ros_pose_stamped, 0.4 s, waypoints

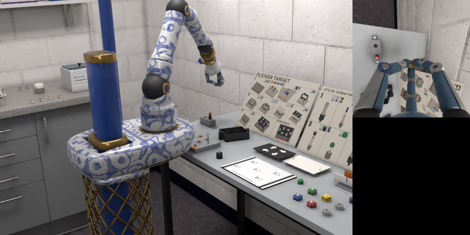R 571 283 221, 48 27 -84, 83 -46 33, 8, tips 0 -11 146, 10 5 146, -12 7 146. Base. Camera -712 -1475 712, 48 83 -29, 86 -52 -5
pose: {position: {x: 0.5714, y: 0.2830, z: 0.2211}, orientation: {x: 0.805, y: 0.521, z: 0.283, w: 0.019}}
gripper: {position: 0.0083}
thumb: {thumb_x: 0.0000, thumb_y: -0.0112, thumb_z: 0.1461}
index: {index_x: 0.0098, index_y: 0.0055, index_z: 0.1463}
middle: {middle_x: -0.0121, middle_y: 0.0069, middle_z: 0.1457}
base: {forward: 0.0000, left: 0.0000, turn_left: 0.000}

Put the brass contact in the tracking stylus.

pose: {position: {x: 0.4674, y: 0.2840, z: 0.3182}, orientation: {x: 0.775, y: 0.558, z: 0.295, w: 0.003}}
gripper: {position: 0.0000}
thumb: {thumb_x: 0.0000, thumb_y: 0.0007, thumb_z: 0.1400}
index: {index_x: -0.0064, index_y: -0.0038, index_z: 0.1360}
middle: {middle_x: 0.0029, middle_y: -0.0017, middle_z: 0.1368}
base: {forward: 0.0001, left: 0.0000, turn_left: 0.000}
